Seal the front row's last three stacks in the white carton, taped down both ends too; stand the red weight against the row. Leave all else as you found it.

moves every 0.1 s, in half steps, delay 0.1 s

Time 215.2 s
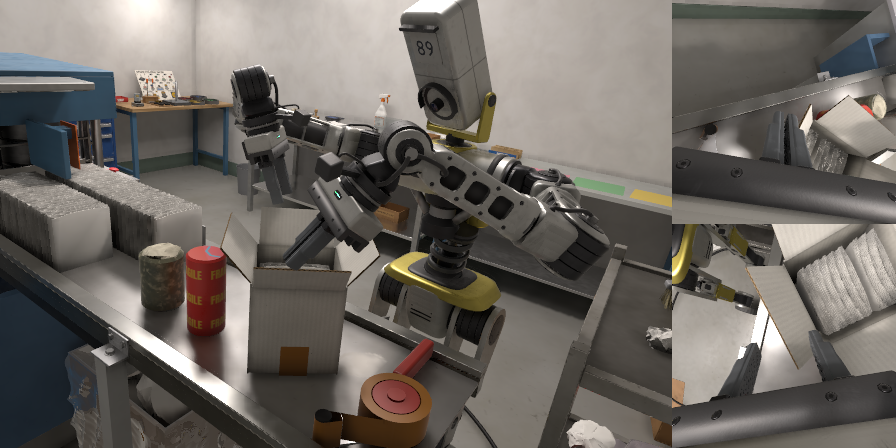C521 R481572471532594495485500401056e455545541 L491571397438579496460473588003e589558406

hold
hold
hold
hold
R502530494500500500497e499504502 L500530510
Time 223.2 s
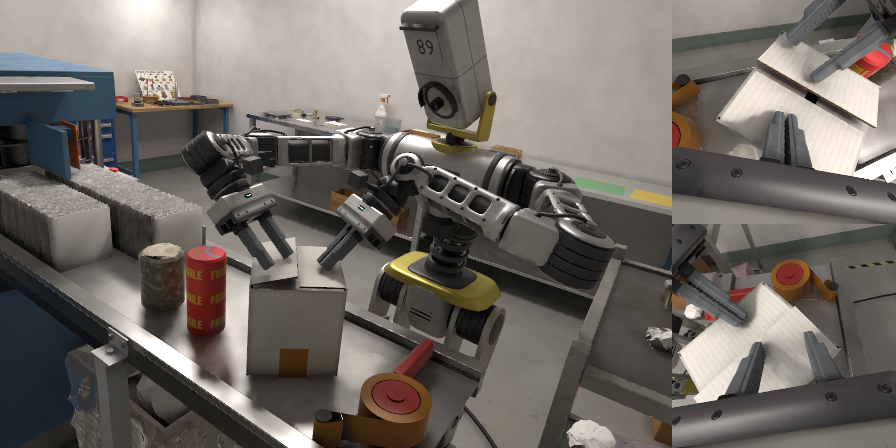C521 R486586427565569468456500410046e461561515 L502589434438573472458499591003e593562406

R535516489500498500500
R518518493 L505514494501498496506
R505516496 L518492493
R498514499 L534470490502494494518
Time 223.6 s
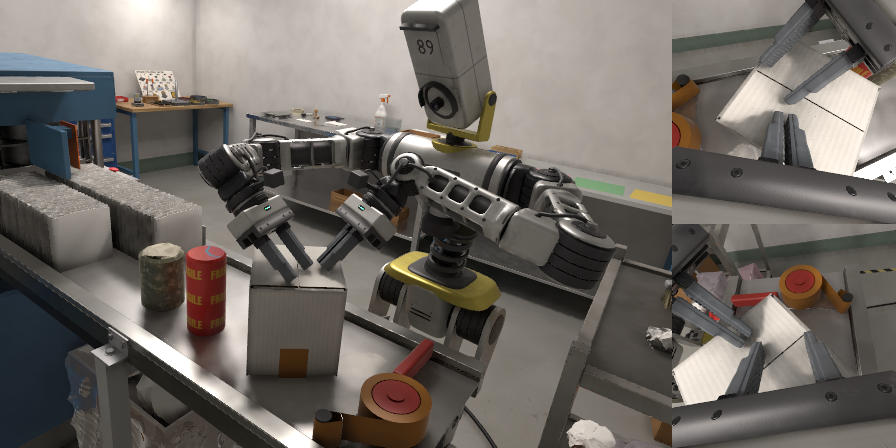C521 R495589425567568470459500409046e463563513 L503589434438573472458499591007e593562406

L554466490504486495500
L572490486506478492507
L579518481507474490500
L577538477507472490514
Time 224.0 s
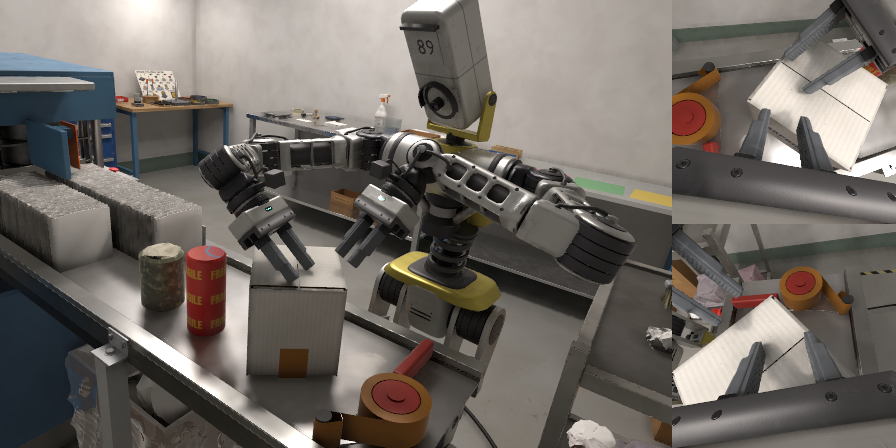C521 R495589425567567470459500409046e463563513 L514584432444576468449499586032e599558404

L574552477507472490500
L571562478507472490514
L568568478509474492500
L565570479509474492500
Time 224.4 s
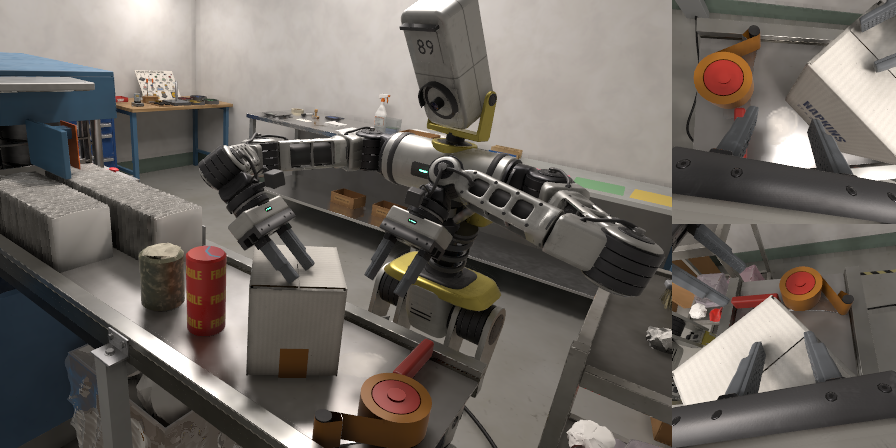C521 R495589425568567470459500409046e463563513 L531595427457582461432499573060e609562403

L563572479507474490500
L556566481506474492500
L533542489504484495500
L511514495
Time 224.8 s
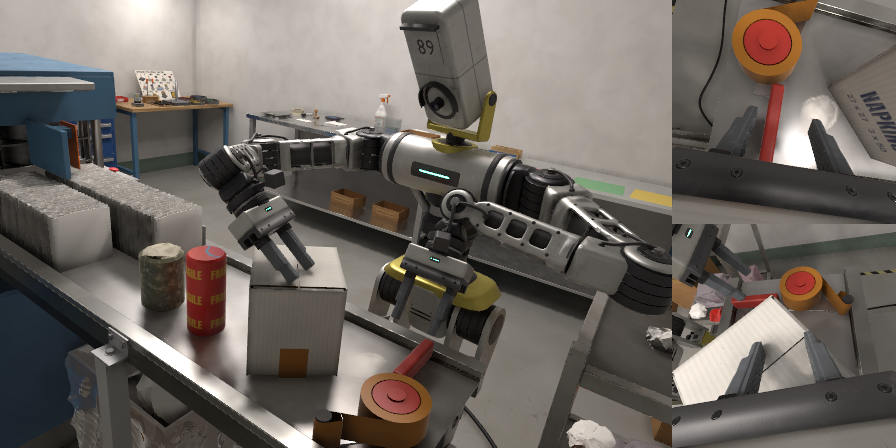C521 R495589425568567470459500409046e463563513 L545610423470586459419499558060e620569404

hold
hold
hold
hold
L488526486500500500497
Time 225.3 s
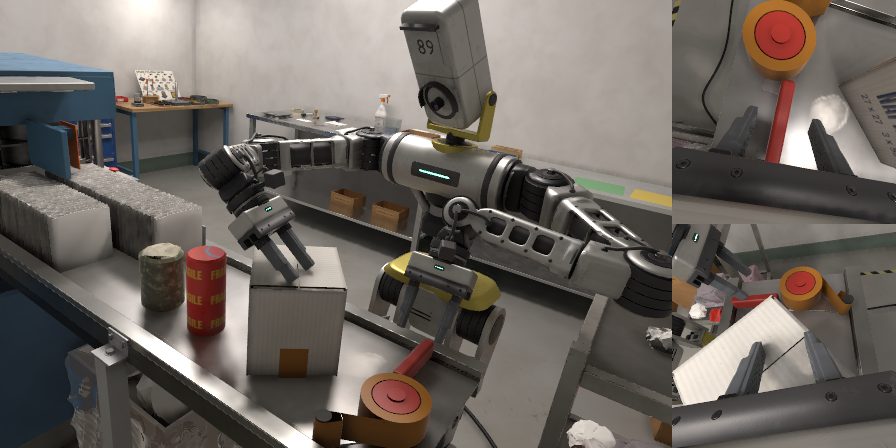C521 R495589425568567470459500409046e463563513 L546612422471586459417500556060e621570404

L479550472
L478560466
L479558467500502500491
L480554470
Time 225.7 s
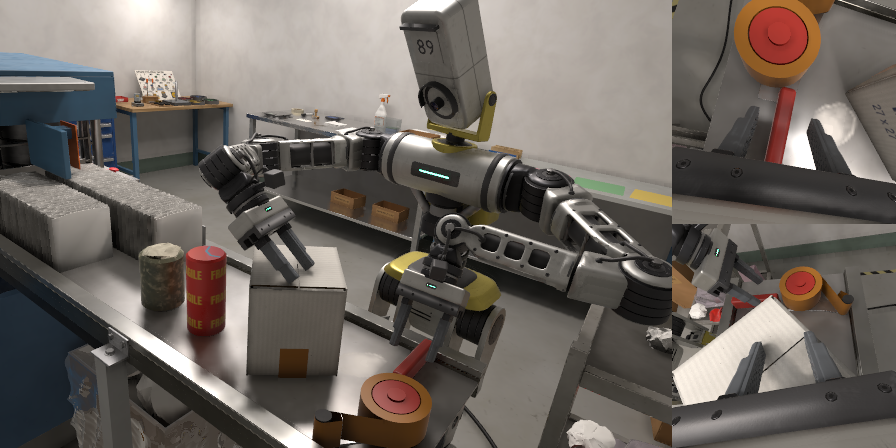C521 R495589425568567470459500409046e463563513 L543620417472587459417500556057e621573405

L482550474
L489532485
L495514494500500500460
L497504498500500500460
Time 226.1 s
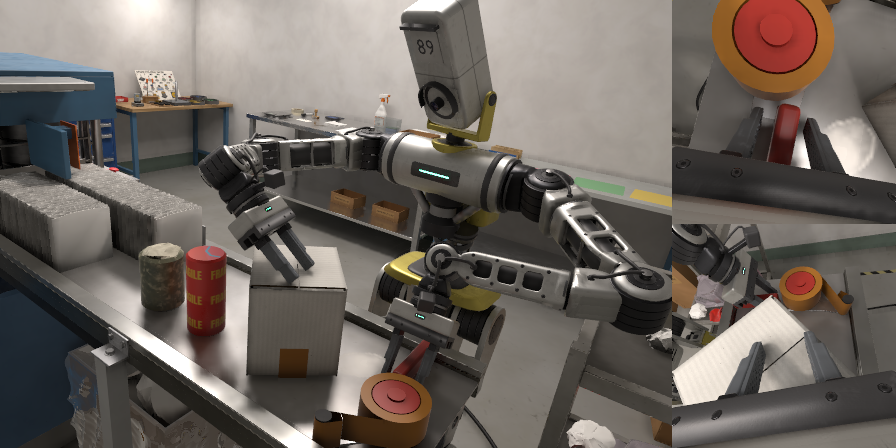C521 R495589425568567470459500409046e463563513 L539630412471587459418500557048e621577405

L498502499500500500479
hold
L498496499
L500470500
L499438502503496502500
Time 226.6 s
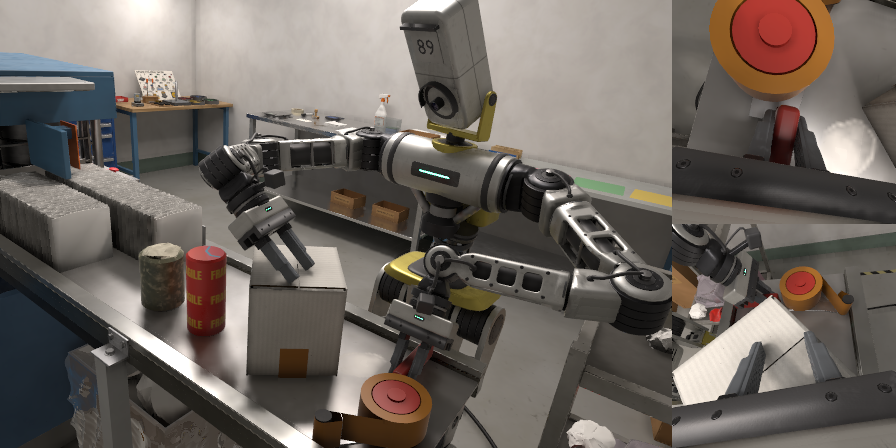C521 R495589425568567470459500409046e463563513 L539631412471587459418500557022e620578405

L493420512508488509500
L489414525516480512500
L487412535524472515500
L486412539527468520500
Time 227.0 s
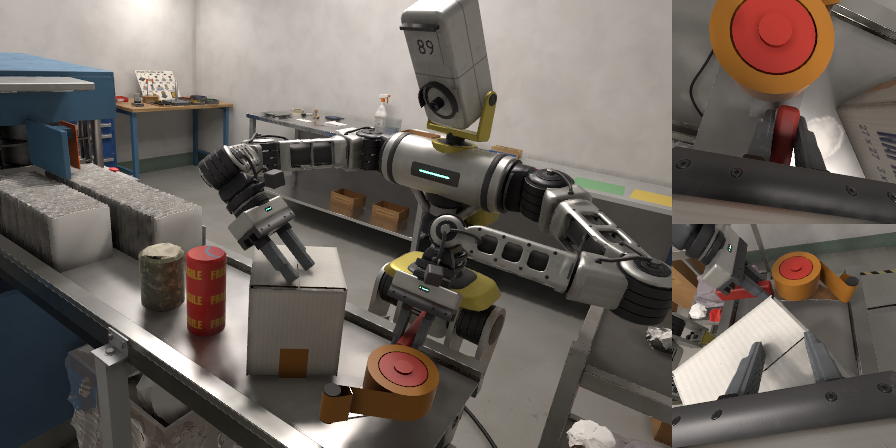C521 R495589425568567470459500409046e463563513 L538615415471589464413491549022e619572404

L482414541529466521500
L481414543530466520500e476468495
L478416543532466521500
L475416544529466521500
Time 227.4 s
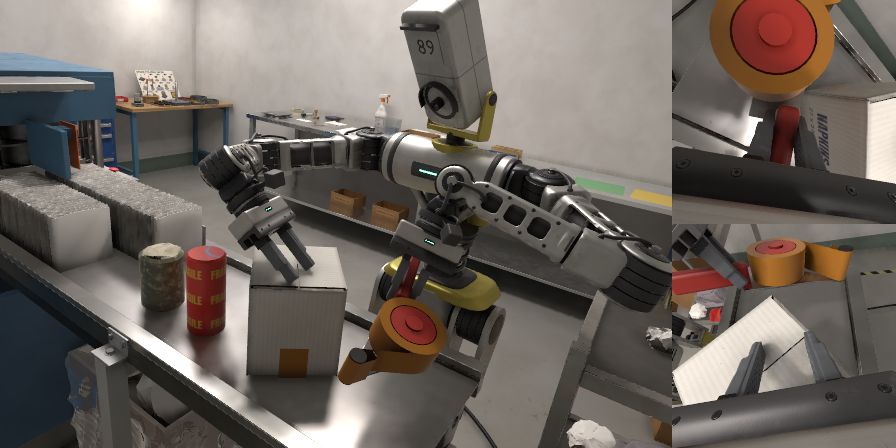C521 R495589425568567470459500409046e463563513 L535596425465591478407470520022e614566403

L471418546529468521500
L467420548529468521500
L463422550530466520500
L462422552530466520500
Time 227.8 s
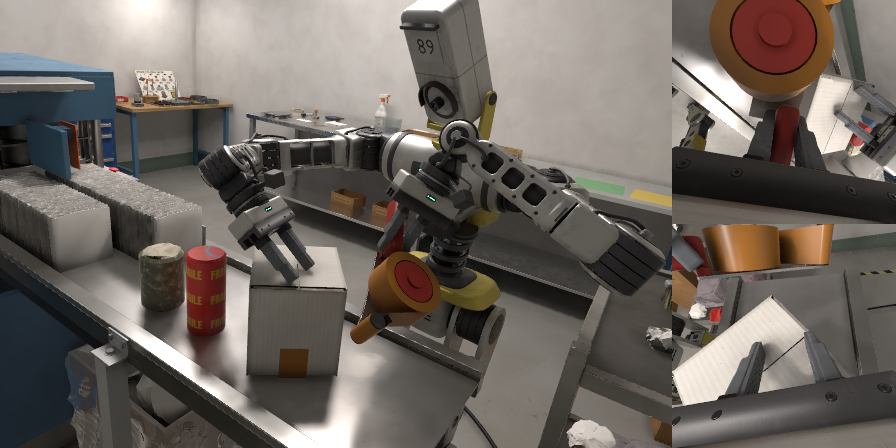C521 R495589425568567470459500409046e463563513 L529578435455589490412454487022e607560403

L460422550530466520500
L460424550532466521500
L460424550532466521500
L459424549530466520500
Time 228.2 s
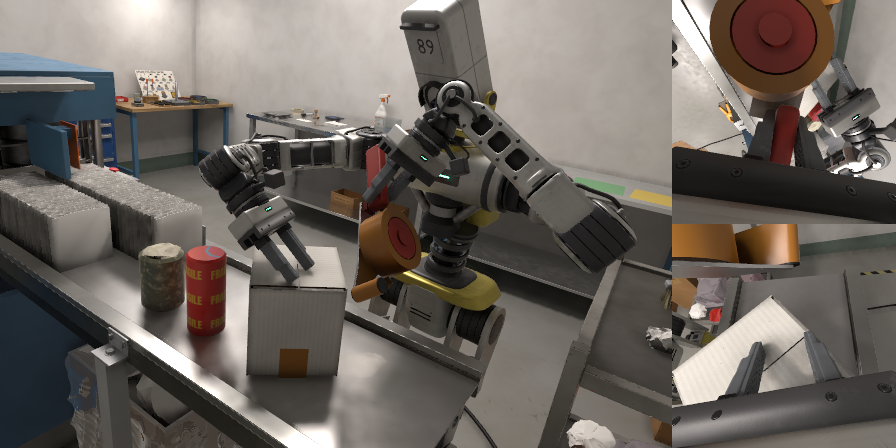C521 R495589425568567470459500409046e463563513 L521561447444583498428450453022e595553405

L457428548529466521500e460456520
L456436547530466520500
L454450543530466520500
L449462539532466521500
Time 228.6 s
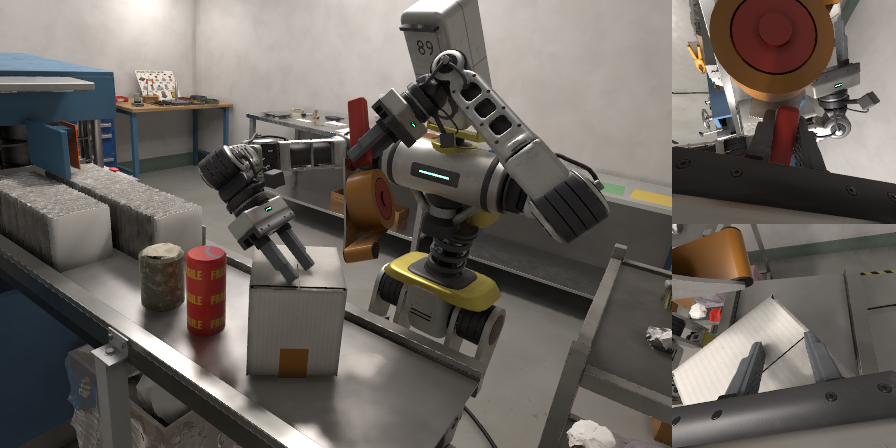C521 R495589425568567470459500409046e463563513 L511545458432573500451455425022e585544410

L444476536532466521500
L442484535532466521500
L439494532533466519500
L439500529533466519500
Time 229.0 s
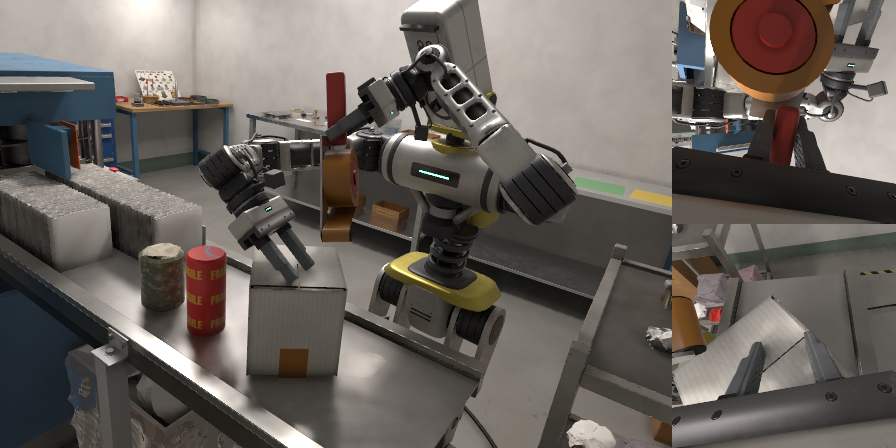C521 R495589425568567470459500409046e463563513 L499539467421562498480471406022e576541415

L439502529531466518500
L444502526530468517500
L465502517519480511500
hold
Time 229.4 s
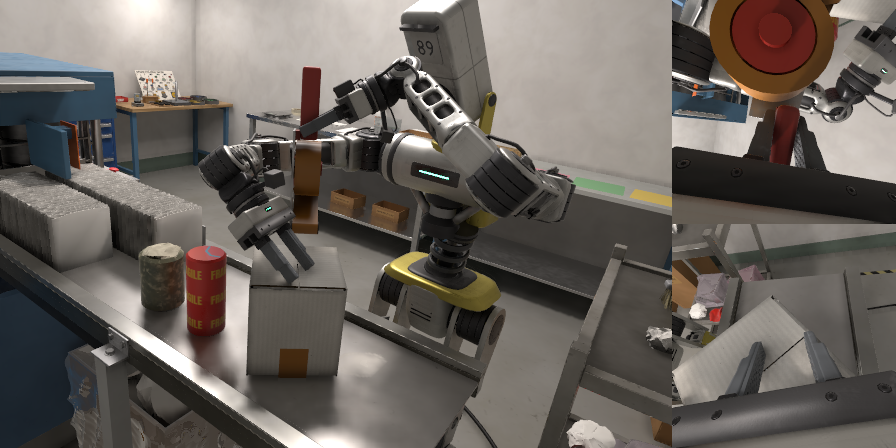C521 R495589425568567470459500409046e463563513 L486539474415551490508494400022e565542423

hold
hold
L498534499
L498568499497500500500
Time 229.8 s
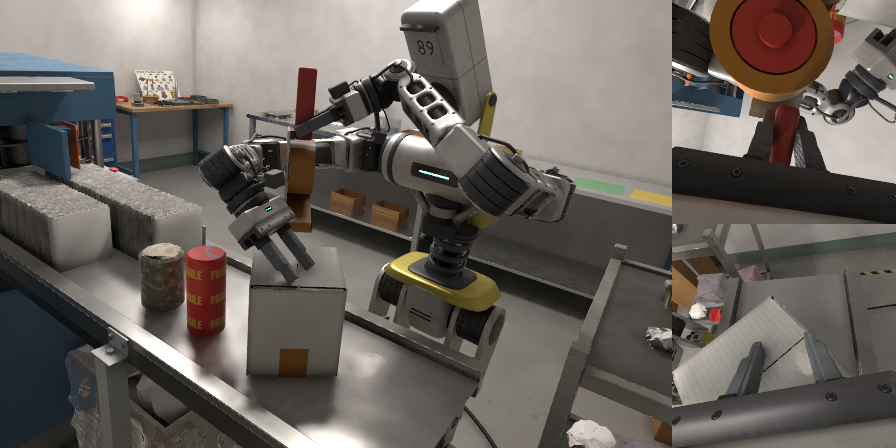C521 R495589425568567470459500409046e463563513 L485540475414550489511496401022e564542423

L498578499
L498572499497500498500
L500564497496500499500e503528492
L500554493496500499500e507522490
